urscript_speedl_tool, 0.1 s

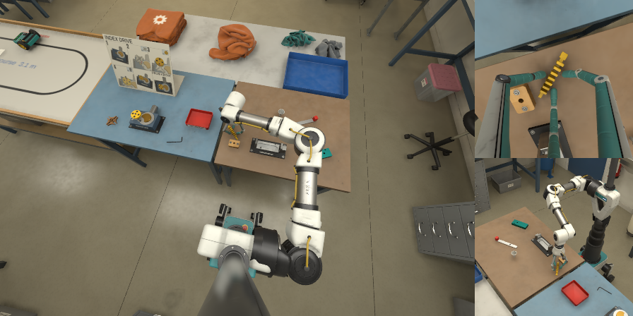R -25 915 531, -5 100 7, 85 0 52, 39, tips 0 -26 200, 23 13 200, -22 13 200. Base. Camera 1782, 0 93 36, 100 0 0

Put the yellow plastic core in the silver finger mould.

speedl(in_tool([0.000, 0.000, 0.000, 0.00, 0.00, 0.00]), a=5)
rq_move(208)
set_thumb([0.000, 0.056, 0.001])
set_index([-0.050, -0.031, 0.001])
set_middle([0.050, -0.031, 0.001])
set_base([0.000, 0.000, 0.00])
